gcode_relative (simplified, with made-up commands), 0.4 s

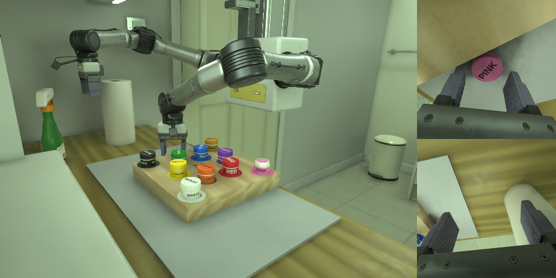R 642 -224 238, 0 0 -100, 1 -100 0, 94. L 446 20 43, 0 0 -100, 79 -62 0, 57. Base. Camera 878 828 366, -56 -78 -29, -81 58 1

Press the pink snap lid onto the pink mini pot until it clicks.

T2 G91 G1 X-0.3 Y-0.1 Z-15.8
